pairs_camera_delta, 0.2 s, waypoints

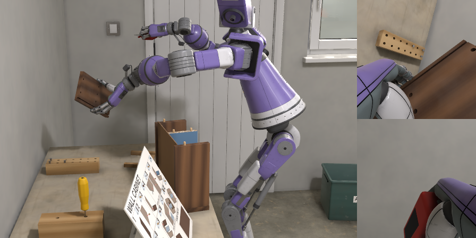R -163 -427 2547, -56 11 82, -83 1 -56, 33, tips -4 22 121, 21 65 124, 4 74 127, -16 67 122. L -348 -96 2049, -94 -4 35, 12 -97 23, 96, tips 15 21 119, 21 -111 121, 4 -110 124, -12 -110 121. Base. Camera 791, -1 -96 -29

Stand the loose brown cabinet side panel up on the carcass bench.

R: position x=+1 y=-1 z=+0 grip=-15 thumb thumb_x=+15 thumb_y=+48 thumb_z=-20 index index_x=-1 index_y=-25 index_z=-11 middle middle_x=+0 middle_y=-18 middle_z=-5 ring ring_x=+3 ring_y=-6 ring_z=-2 | L: position x=-1 y=+13 z=+3 rotation rx=-8.3 ry=-0.5 rz=+3.6 thumb thumb_x=-2 thumb_y=-16 thumb_z=+4 index index_x=+1 index_y=+17 index_z=+5 middle middle_x=-1 middle_y=+10 middle_z=+2 ring ring_x=+1 ring_y=+11 ring_z=+3 | base forward=+0 left=+0 turn_left=+0.0
